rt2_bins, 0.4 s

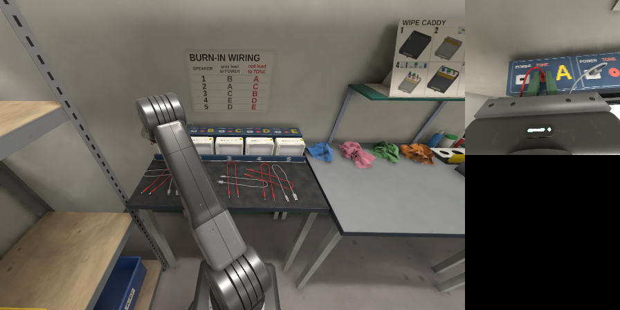R 772 388 137, 76 2 -65, 3 -100 0, 12. Base. Head 3 38. Camera -82 7 623, 79 4 -62, 5 -100 0

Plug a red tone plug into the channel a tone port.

0 129 127 127 126 159 128 227 128 128 128 128 128
